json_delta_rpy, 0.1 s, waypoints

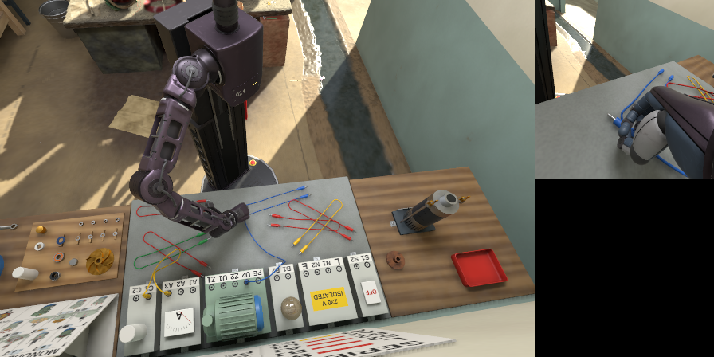R 300 -231 23, -32 7 -94, 19 98 1, 0, tips 12 36 89, 19 27 81, 5 36 56, -8 34 50, -18 33 45. Base. Camera 623 -422 1026, -31 34 -89, 69 72 3

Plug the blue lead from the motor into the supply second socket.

{"arm": {"position": {"x": -0.1, "y": -0.3, "z": 5.8}, "rotation": {"roll": 0.2, "pitch": -0.9, "yaw": -0.3}, "thumb": {"thumb_x": 3.0, "thumb_y": -5.0, "thumb_z": 1.0}, "index": {"index_x": -3.0, "index_y": 15.0, "index_z": 11.0}, "middle": {"middle_x": 0.0, "middle_y": 0.0, "middle_z": 4.6}, "ring": {"ring_x": 0.1, "ring_y": 0.6, "ring_z": 3.2}, "little": {"little_x": -0.1, "little_y": 0.0, "little_z": 3.5}}, "base": {"forward": 0.1, "left": 0.2, "turn_left": 0.0}}
